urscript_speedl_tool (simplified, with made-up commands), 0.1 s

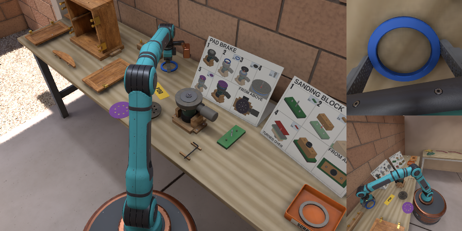R -81 1070 1472, 0 100 0, 2 0 100, 102. Base. Camera 1084, -4 71 70, 100 5 0

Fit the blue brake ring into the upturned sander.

speedl(in_tool([-0.009, -0.017, -0.131, 0.01, 0.00, -0.09]), a=5)
rq_move(41)
set_base([0.000, 0.000, 0.00])
